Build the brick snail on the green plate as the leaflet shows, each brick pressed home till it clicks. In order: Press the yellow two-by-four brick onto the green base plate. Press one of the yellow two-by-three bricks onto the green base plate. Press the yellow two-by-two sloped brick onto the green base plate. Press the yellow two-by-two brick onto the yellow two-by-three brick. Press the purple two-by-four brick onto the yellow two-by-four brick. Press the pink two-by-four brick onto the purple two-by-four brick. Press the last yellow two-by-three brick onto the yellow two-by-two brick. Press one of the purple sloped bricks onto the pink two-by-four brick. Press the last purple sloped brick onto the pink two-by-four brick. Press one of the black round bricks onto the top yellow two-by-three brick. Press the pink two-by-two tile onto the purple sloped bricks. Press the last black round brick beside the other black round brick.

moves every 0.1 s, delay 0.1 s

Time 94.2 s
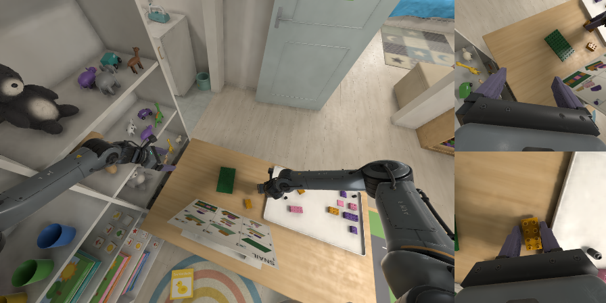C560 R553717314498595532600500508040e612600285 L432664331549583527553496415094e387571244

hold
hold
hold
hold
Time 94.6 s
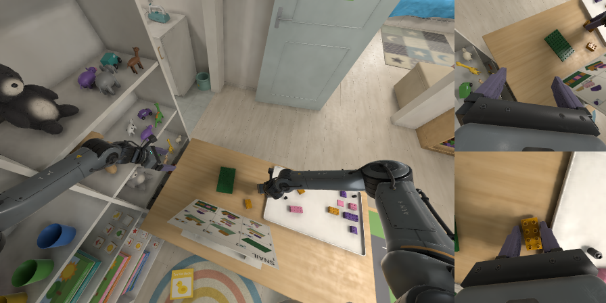C560 R553717314498595532600500507035e612600285 L432664331549583527553496415094e387571244

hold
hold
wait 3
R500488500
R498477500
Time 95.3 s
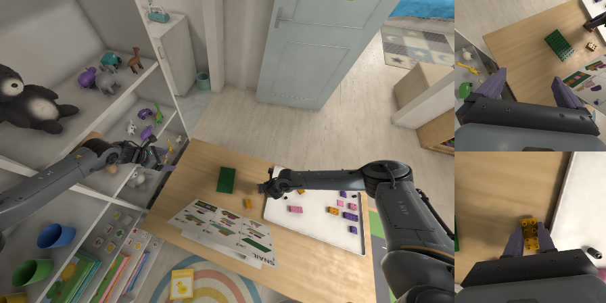C560 R553717314498595532600500507030e613599285 L431664331549583527553496415094e387571244

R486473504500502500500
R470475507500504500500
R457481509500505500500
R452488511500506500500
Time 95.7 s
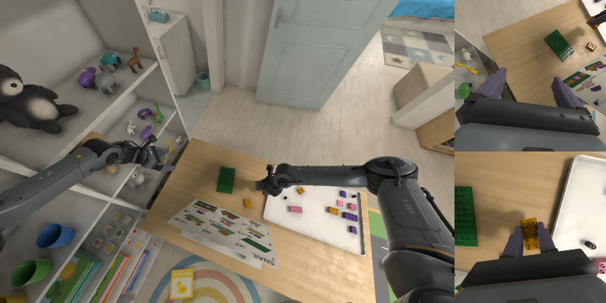C560 R544706316499595532600500503031e607598289 L431664331549583527553496415094e387571244

R450493511500506500500e450510518
R449496510500507499500e447509516
R449499510500507500500
R450502510500506500500
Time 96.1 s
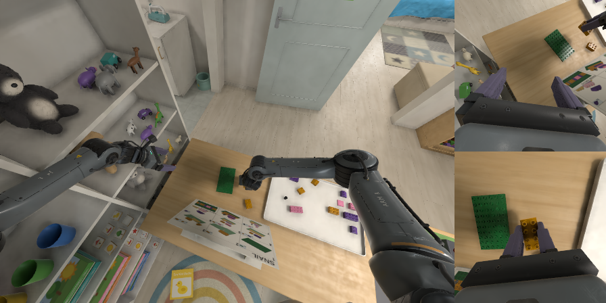C560 R522703321502595532600500493030e585603295 L432664331549583527553496415094e387571244

R454505510500505500500
R459508509500505500500
R472511506
R485511503501501500500
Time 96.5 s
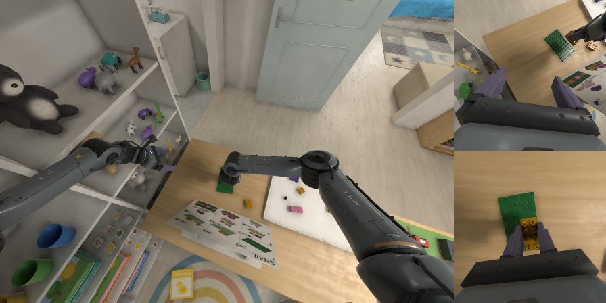C560 R503706324505595531599500485030e565607295 L431664331549583527553496415094e387571244

R495508501
R498504500
hold
hold
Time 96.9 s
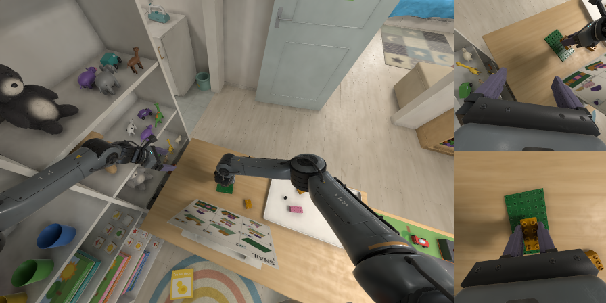C560 R500709325505595532599500485030e563608294 L432664331549583527553496415094e387571244

hold
R498501500
R496502499
R496504499
R498506499
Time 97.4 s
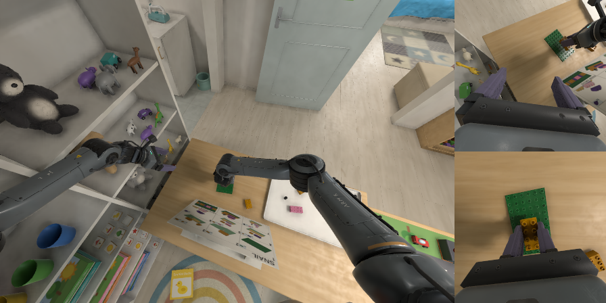C560 R499709325505595532599500485030e561609294 L431664331549583527553496415094e387571244

R500508500
R501508500
R500507500
R500506500
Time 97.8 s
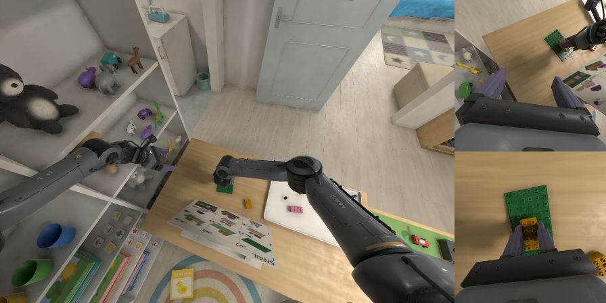C560 R499713325505595532599500485030e561610293 L432664331549583527553496415094e387571244

R500504500
R500502500
R500501500
hold
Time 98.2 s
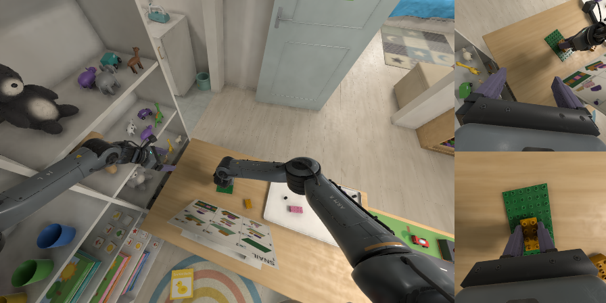C560 R499714325505595532599500485030e560611292 L432664331549583527553496415094e387571244

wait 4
R501500499
hold
hold
R500501500
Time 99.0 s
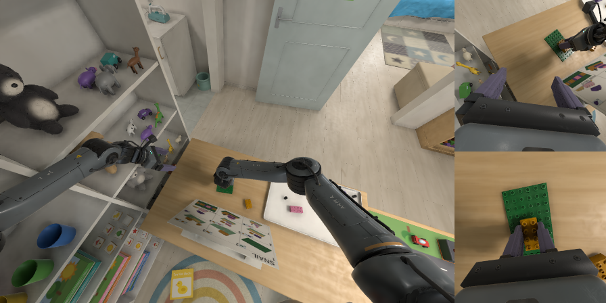C560 R499714324505595532599500485030e561611292 L432664331549583527553496415094e387571244

R500502500
R500503500
R500505500
R500507499
